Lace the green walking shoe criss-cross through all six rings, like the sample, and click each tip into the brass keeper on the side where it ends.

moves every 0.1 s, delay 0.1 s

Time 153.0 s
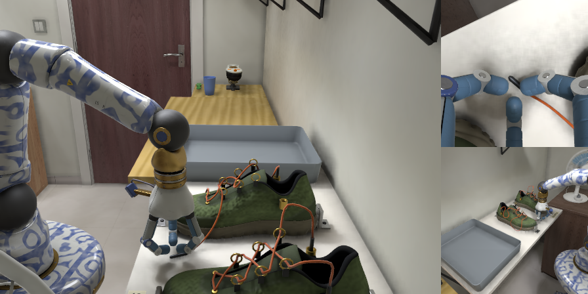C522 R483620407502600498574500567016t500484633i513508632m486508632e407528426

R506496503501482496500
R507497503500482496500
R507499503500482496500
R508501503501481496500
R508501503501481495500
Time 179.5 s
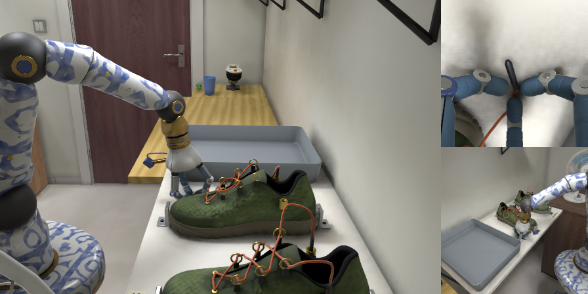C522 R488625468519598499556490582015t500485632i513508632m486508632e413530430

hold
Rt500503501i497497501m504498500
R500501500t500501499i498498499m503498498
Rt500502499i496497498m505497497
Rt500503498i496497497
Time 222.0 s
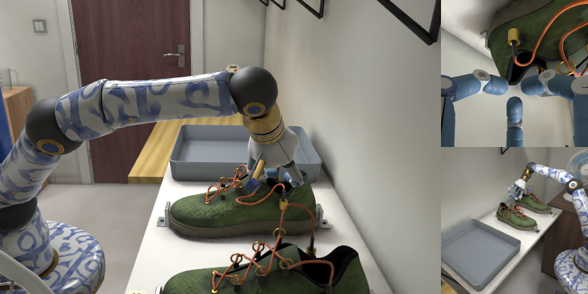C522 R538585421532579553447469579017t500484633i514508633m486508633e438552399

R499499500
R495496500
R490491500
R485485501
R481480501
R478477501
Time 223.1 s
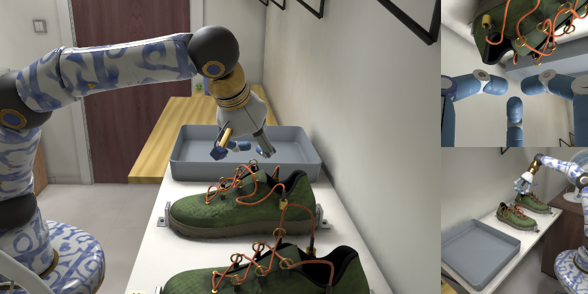C522 R522569422533578553447469579017t500484633i514508633m486508633e423541401

R497496500
hold
hold
hold
hold
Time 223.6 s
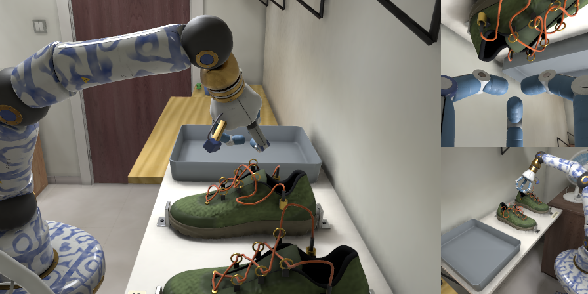C522 R521568421532579553447468579017t500484633i514508633m486508633e423541401

hold
hold
hold
hold
hold
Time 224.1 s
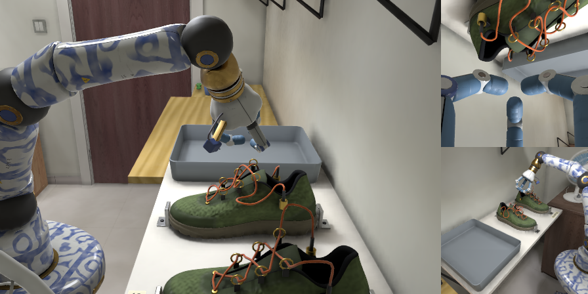C522 R521568421532579553447468579017t500484633i514508633m486508633e423541401

done
